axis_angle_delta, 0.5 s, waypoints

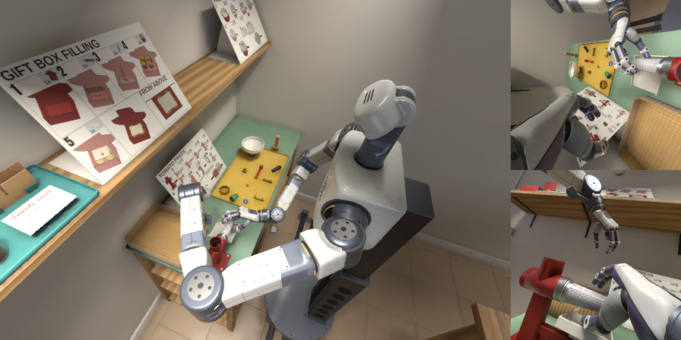R 456 65 940, 63 56 -54, 64 2 77, 59, tips 15 9 124, 24 82 125, 7 83 126, -10 41 61, -22 40 55. L 599 101 1089, 59 0 -81, 30 93 23, 44, tips 15 -17 124, 23 -76 126, 6 -77 125, -10 -40 66, -21 -39 59. Base. Camera 198 572 1891, 21 -67 -72, -93 -36 6

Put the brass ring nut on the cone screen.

right position: -1.7 -0.9 1.5; rotation: -1.00 0.03 -0.03 0.3; gripper: 5.7; thumb: 0.0 0.1 0.0; index: 0.0 0.1 0.0; middle: 0.0 -0.1 0.0; ring: 0.0 -0.1 0.4; little: 0.0 0.0 0.3
left gripper: 4.5; thumb: 0.0 0.1 0.0; index: 0.0 0.0 0.0; middle: 0.0 -0.1 0.0; ring: 0.0 0.0 0.0; little: 0.0 0.0 0.0
base: 0.0 0.0 0.0
